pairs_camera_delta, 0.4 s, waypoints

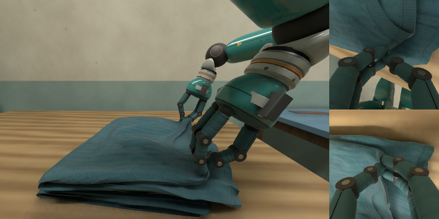R 76 31 418, -41 89 22, 91 39 14, 0, tips 0 -7 146, 12 4 148, -12 4 147. L 68 86 189, -48 85 22, 88 46 15, 0, tips 0 6 146, 12 -5 147, -12 -4 148. Base. Head -22 14. Camera 211, 0 -97 -24

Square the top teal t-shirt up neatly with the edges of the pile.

R: position x=+12 y=-3 z=+2 rotation rx=+0.0 ry=-0.2 rz=+0.7 thumb thumb_x=+0 thumb_y=+18 thumb_z=-9 index index_x=+0 index_y=-16 index_z=-8 middle middle_x=+0 middle_y=-13 middle_z=-6 | L: position x=+11 y=-3 z=+0 rotation rx=+0.5 ry=-0.5 rz=-0.1 thumb thumb_x=+0 thumb_y=-18 thumb_z=-9 index index_x=+0 index_y=+14 index_z=-7 middle middle_x=+0 middle_y=+15 middle_z=-8 | base forward=+0 left=+1 turn_left=+0.0
